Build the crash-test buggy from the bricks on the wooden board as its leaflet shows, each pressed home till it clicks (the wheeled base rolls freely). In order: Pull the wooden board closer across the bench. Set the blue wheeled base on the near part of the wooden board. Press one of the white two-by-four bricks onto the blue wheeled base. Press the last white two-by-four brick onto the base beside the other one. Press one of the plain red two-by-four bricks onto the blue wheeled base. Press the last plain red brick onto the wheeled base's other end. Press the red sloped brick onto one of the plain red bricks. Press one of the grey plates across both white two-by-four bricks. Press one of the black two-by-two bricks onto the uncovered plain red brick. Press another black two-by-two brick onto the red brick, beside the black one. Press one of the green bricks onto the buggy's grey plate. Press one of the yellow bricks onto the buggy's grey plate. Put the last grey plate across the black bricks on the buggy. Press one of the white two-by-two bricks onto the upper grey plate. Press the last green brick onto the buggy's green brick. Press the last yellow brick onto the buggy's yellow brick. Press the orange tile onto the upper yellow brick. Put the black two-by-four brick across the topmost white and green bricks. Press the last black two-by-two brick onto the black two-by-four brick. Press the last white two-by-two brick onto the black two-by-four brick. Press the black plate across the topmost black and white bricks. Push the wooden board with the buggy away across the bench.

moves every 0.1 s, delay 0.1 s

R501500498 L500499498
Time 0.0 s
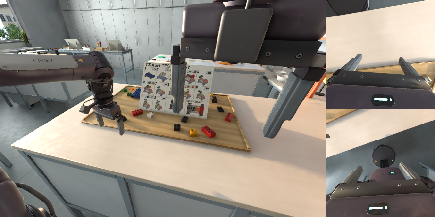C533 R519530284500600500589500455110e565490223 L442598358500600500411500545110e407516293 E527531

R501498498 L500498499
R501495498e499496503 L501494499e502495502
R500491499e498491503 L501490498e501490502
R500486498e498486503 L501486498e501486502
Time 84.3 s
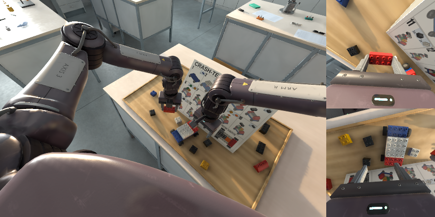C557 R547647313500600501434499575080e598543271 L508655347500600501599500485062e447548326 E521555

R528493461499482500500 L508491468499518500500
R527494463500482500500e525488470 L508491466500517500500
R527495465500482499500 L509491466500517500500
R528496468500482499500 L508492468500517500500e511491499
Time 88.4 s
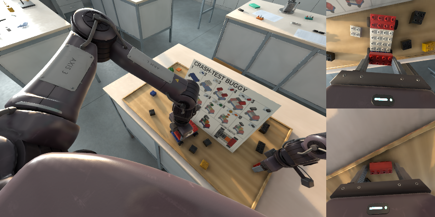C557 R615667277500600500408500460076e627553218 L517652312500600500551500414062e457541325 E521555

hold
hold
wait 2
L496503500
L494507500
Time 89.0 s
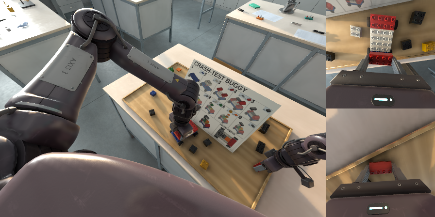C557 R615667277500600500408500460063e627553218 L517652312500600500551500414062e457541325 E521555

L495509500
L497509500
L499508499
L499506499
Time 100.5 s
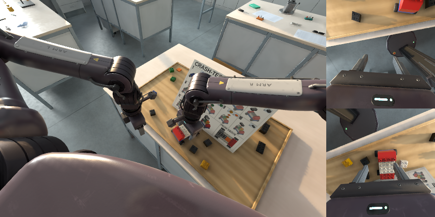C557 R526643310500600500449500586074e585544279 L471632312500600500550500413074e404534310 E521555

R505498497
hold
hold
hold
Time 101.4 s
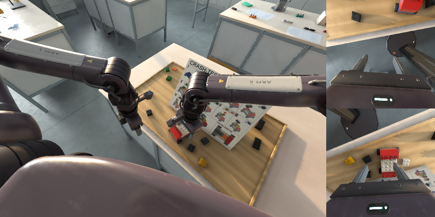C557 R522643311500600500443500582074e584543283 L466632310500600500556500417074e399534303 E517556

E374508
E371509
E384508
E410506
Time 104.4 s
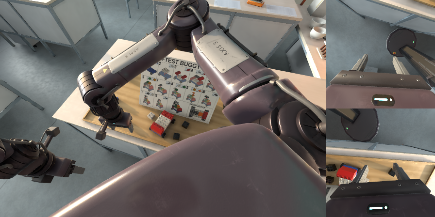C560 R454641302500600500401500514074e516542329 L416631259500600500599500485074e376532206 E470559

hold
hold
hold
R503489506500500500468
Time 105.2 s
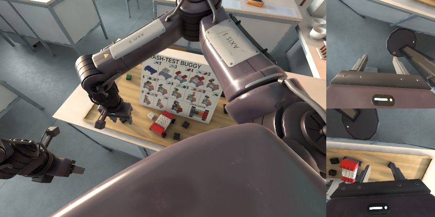C560 R456631310500600500401500514053e521536330 L416631259500600500599500485074e376532206 E470559

R512458531e521469497
R514459532e520468494
R516460533e520473494
R519463533e521476493
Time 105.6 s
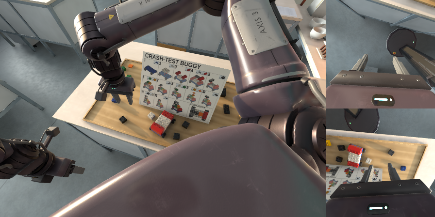C560 R460612324500600500401500514042e530521328 L416631259500600500599500485074e376532206 E470559

R523466534e521476491
R526468536e521481492
R528471536e520488495
R532476535e520492496
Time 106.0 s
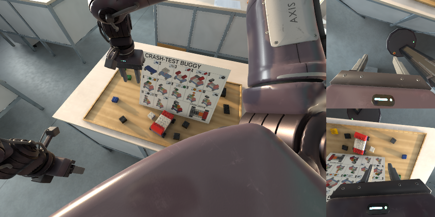C560 R470598340500600500401500514042e541511325 L416631259500600500599500485074e376532206 E470559

R534479535e520494496
R536483536e519496497
R539486535e517497497
R541490534e517500498
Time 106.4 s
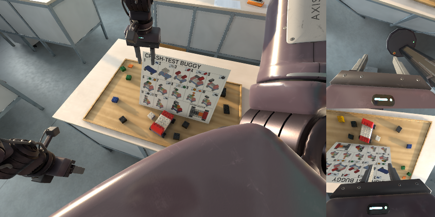C560 R485589355499600499401500514042e551508323 L416631259500600500599500485074e376533205 E470559

R542494532e515502499
R543498531e514502499
R544501531e512504500
R544504530e512506501
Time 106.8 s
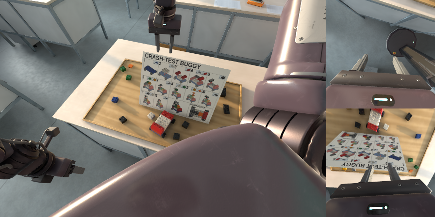C560 R503587370500600499401500514042e560508322 L416631259500600500599500485074e376533205 E470559

R545508528e511507501
R544512525e510510503
R544516523e511515505
R544521521e511516505
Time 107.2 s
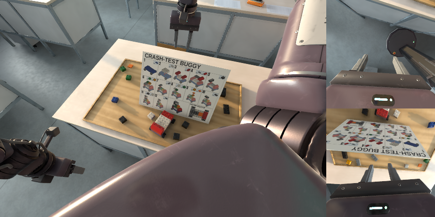C560 R523592383500600499401500514042e566511322 L416631259500600500599500485074e375533205 E470559

R543525518e509515505
R541529515
R539532512
R537536509e512527506
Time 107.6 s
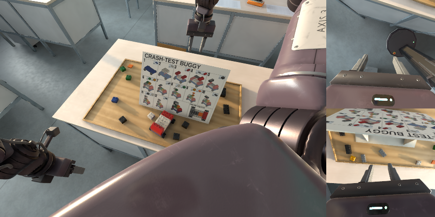C560 R541604391500600499401500514042e572518324 L416631259500600500599500485074e375533205 E470559

R534538507e514534506
R533541504e513535505
R531542501e511532503
R529543499e508529502
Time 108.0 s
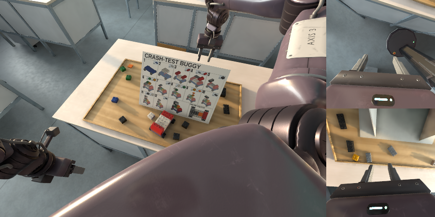C560 R556622394500600499401500514042e578532326 L416631259500600500599500485074e375533205 E470559

R527543498e506526501
R526544497e505528501
R525543497e501527502
R523538497
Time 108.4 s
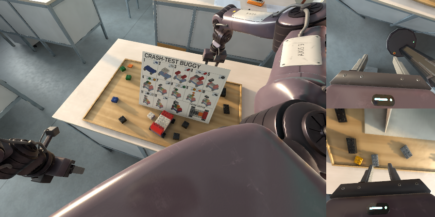C560 R568642394500600499401500514042e582544326 L416631259500600500599500485074e375532205 E470559

R518531498
R512521498e496517502
R508512498e497514500 L499500498
R504506498e496507501
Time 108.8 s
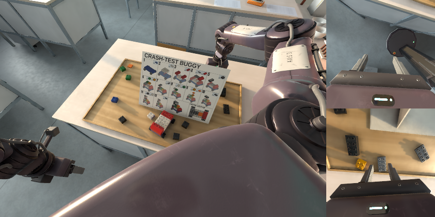C560 R576654393500600499401500514042e582552326 L416631259500600500599500485074e375532205 E470559

Re495501501
hold
hold
hold
R500498498
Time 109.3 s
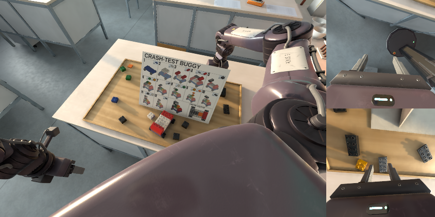C560 R576656394500600500401500514042e582553326 L416631259500600500599500485074e375533205 E470559

R499501502
R497505510500501500500
R495511511
R496516506
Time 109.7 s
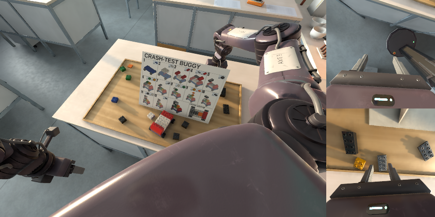C560 R575658397500600499401500515042e577555328 L416631259500600500599500485074e375533205 E470559

R499517501
R500515498
R500510497501500500471
R500504497
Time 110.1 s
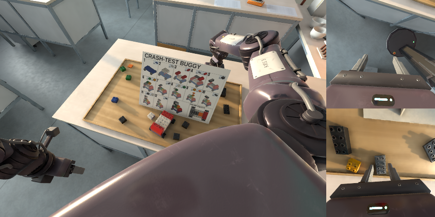C560 R575665398500600499401500515042e571561330 L416631259500600500599500485074e375532205 E470559

R499500498
hold
R500499498
R500499498
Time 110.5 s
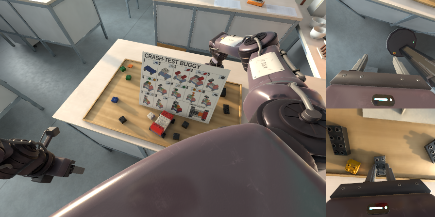C560 R575666398500600500401500515025e571562330 L416631259500600500599500485074e375533205 E470559

hold
hold
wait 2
R500489498
R499477498
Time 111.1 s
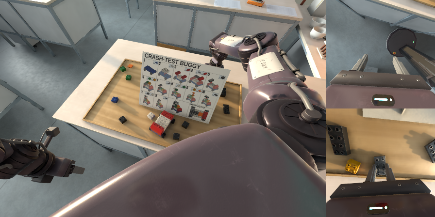C560 R575666398500600500401500515025e571562330 L416631259500600500599500485074e375532205 E470559

R496466498500501500500
R492460497
R485456498500502500500
R480454498500503500500
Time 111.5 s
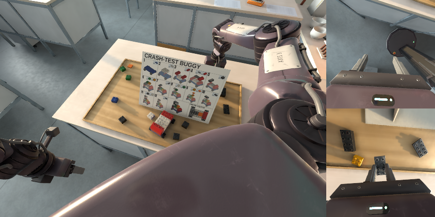C560 R573651398500600500401500516025e576554328 L416631259500600500599500485074e375533205 E470559

R477453499500503500500
R477453499499503500500
R477452499499503500500
R477453499500503500500e487477504
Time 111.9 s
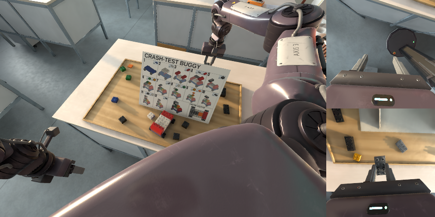C560 R563630399500600500402500521025e578545328 L416631259500600500599500485074e375533205 E470559

R476453497500503500500e486474503
R475454495500503500500e484474503
R473455492500503500500e483470501
R471457489500503500500e483466498
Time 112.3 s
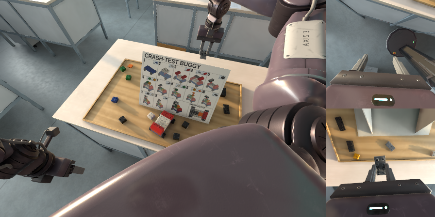C560 R552610398499600500403499525025e575534328 L416631259500600500599500485074e375532205 E470559

R469461485500504500500e484468496
R467465480500504500500e487471494
R465471475499504500500e489476493
R463476471499504500500e491480494
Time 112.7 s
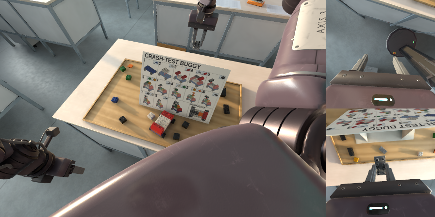C560 R538594391500600500405499530025e571520325 L416631259500600500599500485074e375533205 E470559

R463483468500503500500e495485494
R463488465500503500500e496489495
R464494463500503500500e496493497
R465499462499503501500e495491496
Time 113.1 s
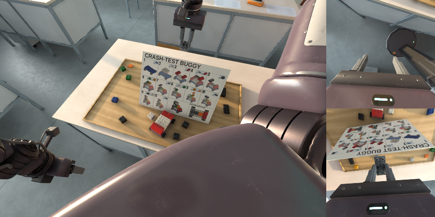C560 R522587377500600500407500536025e570512321 L416631259500600500599500485074e375532205 E470559

R467504460499503501500e495492497
R470508459500503500500
R473514459500504500500
R476520459499504501500
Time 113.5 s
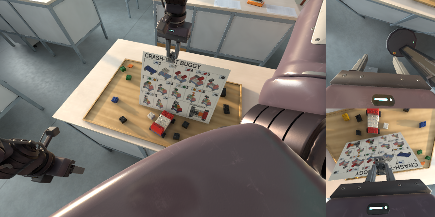C560 R508590360500600501408500540025e570510320 L416631259500600500599500485074e376532206 E470559

R480526461499504501500
R486531462500504500500
R491535464500503501500
R495538466500503501500
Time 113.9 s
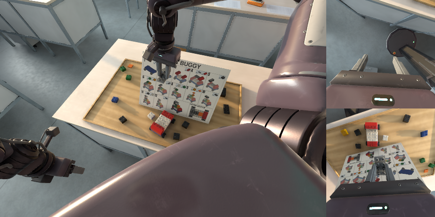C560 R499603344500600500411500545025e569514323 L416631259500600500599500485074e376532205 E470559

R499541469500503500500
R501542471499503500500
R503543473500503501500
R503543473500503501500
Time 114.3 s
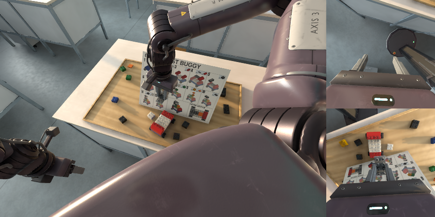C560 R499621331500600500413500550025e567521327 L416631259500600500599500485074e376532206 E470559

R503540474500503500500e491526511
R503536477500503500500e492530510
R503531483e497529508
R502525489500501500500e497526506
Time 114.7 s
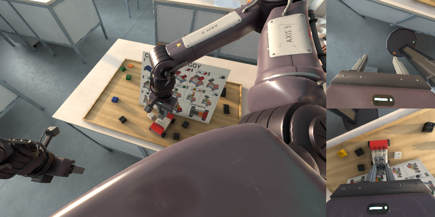C560 R500638320500600500415500553025e564532331 L416631259500600500599500485074e376532206 E470559

R501518494500501500500
R501512497
R501505498
R501501499
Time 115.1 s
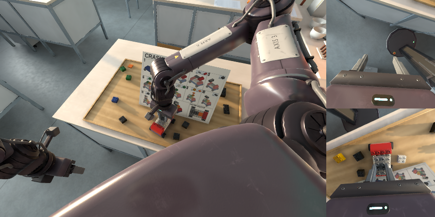C560 R500646318500600500416500554025e563541333 L416631259500600500599500485074e376533206 E470559

hold
hold
R500503502
R498506503
R499509502
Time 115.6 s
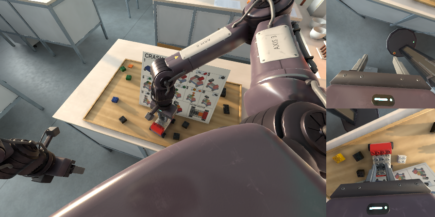C560 R500647319500600500416500554025e562541333 L416631259500600500599500485074e376533206 E470559

R500509500
R500507499
R501505499
hold
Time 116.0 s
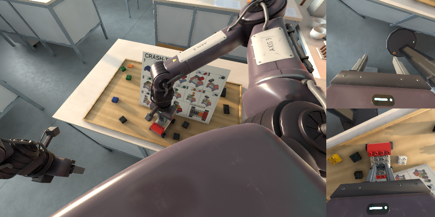C560 R499651319500600500416500554025e561543334 L416631259500600500599500485074e376533206 E470559

hold
hold
hold
hold
hold
R501500499
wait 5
R500500499
hold
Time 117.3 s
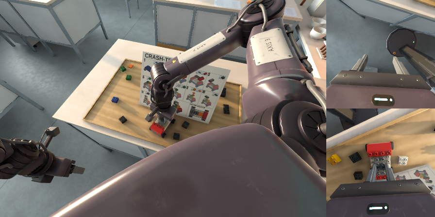C560 R499652319500600500416500554025e561544334 L416631259500600500599500485074e376533206 E470559

R500499499
hold
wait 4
R501500498
R501501498
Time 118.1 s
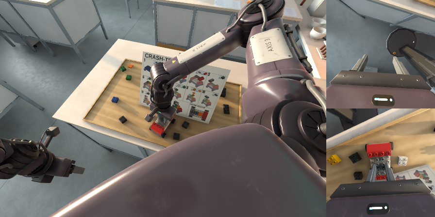C560 R499652319500600500416500554025e561544334 L416631259500600500599500485074e376533206 E470559

R500501498
R500501498
R500501498
R501502499
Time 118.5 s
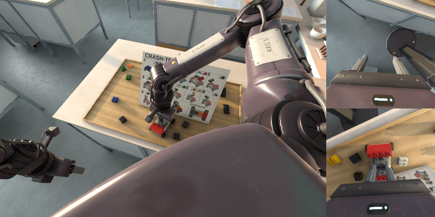C560 R499652319500600500416500554025e560544334 L416631259500600500599500485074e376533206 E470559

R501505499
R501507499
R501513499
R502517500500501500500
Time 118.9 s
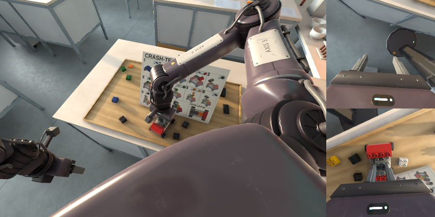C560 R498653319500600500416500554025e560545335 L416631260500600500599500485074e375533206 E470559

R502514500
hold
hold
hold
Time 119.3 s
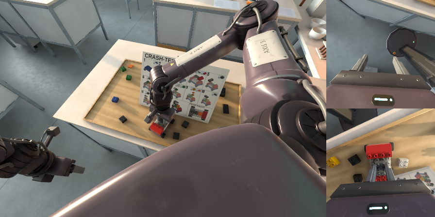C560 R498654320500600500416500554025e559546336 L416632260500600500599500485074e375533208 E470559

hold
hold
R501508500
R499503500500500500511
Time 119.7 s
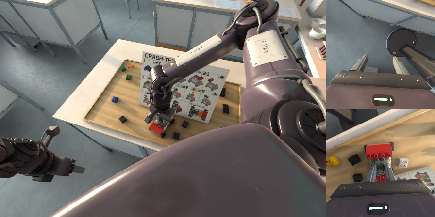C560 R498654320500600500416500554025e559546336 L416632260500600500599500485074e375533208 E470559

R499501500
R499500499
R499500499
hold
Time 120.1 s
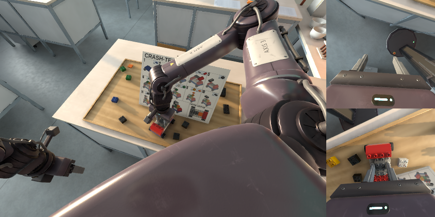C560 R498654318500600500416500554036e559545334 L416631260500600500599500485074e375532206 E470559

hold
hold
hold
hold
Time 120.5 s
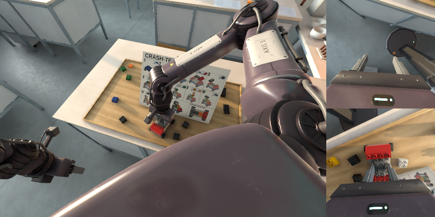C560 R498654318500600500416500554036e559545334 L416631259500600500599500485074e376533206 E470559

hold
R500490499
R498480500500501500512
R488476501500502500500
R476480503500503500500
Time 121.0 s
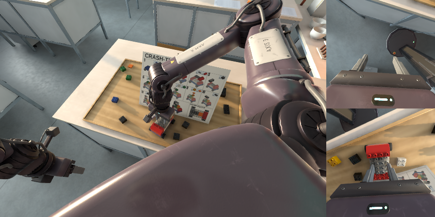C560 R497650318500600500416500555036e560543334 L416631259500600500599500485074e376533205 E470559

R464490505500505500500
R456501506500508500500
R453508505500508500500
R454510506500506500500
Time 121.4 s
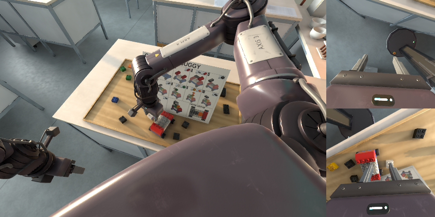C560 R483645321500600500421500561048e547542335 L416631260500600500599500485074e375533206 E470559

R455510505500505500500
R456511505500504501500
R457511505500504501500
R460511506501504501500e460510487
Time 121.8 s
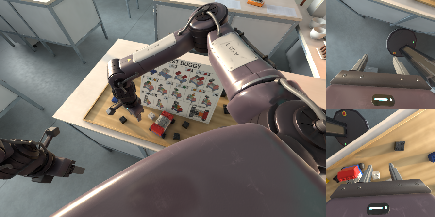C560 R462650323500600499426501568048e528548333 L416631259500600500599500485074e376533205 E470559

R467509505e465506487
R474507504500502501500e474507488
R483504502
R490503501
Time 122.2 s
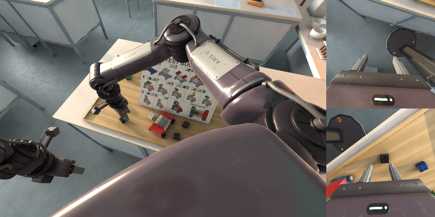C560 R447654326500600500430500571048e513551328 L416631259500600500599500485074e376532206 E470559

R496501501
hold
hold
hold
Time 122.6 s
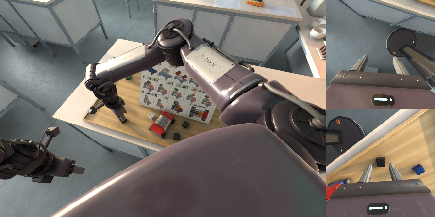C560 R443655326499600499430500571048e510552326 L416631259500600500599500485074e376532206 E470559

hold
R502507500
R503516500
R503519500
R503517500
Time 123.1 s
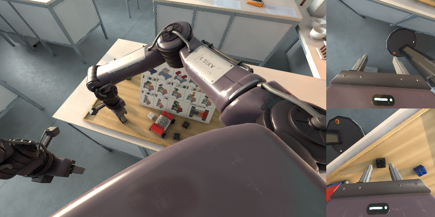C560 R444659326499600499430500571048e510554326 L416631259500600500599500485074e376532206 E470559

R502514500
R502511499500500500471
R502506499
R501503499
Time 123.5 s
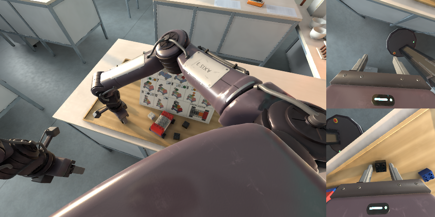C560 R444665326500600499430500571048e509558325 L416631259500600500599500485074e376532206 E470559

hold
hold
hold
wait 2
R502488500
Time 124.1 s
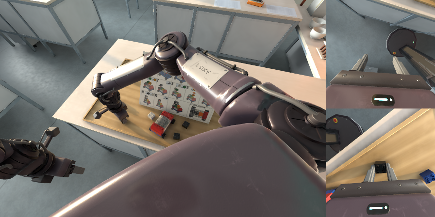C560 R444666326500600499430500571031e509559325 L416631259500600500599500485074e376532206 E470559

R504477500
R515471500500499500500
R528471500500498500500
R541477502500496500500e536480516
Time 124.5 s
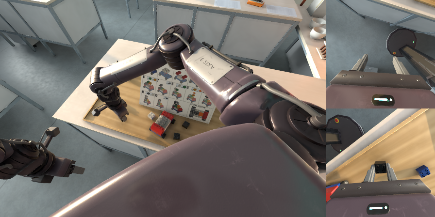C560 R446658326499600500429500571031e513554327 L416631259500600500599500485074e376532206 E470559

R550484503500495500500e542482514
R554488503500495499500
R555488502500495499500
R554488502499495500500
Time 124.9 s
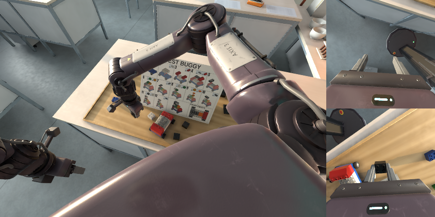C560 R466651328499600500425499566031e532547334 L416632259500600500599500485074e376533206 E470559

R553488502499494500500
R551488502500495499500
R547489502500496499500e543490494
R539495501500496500500e536494493
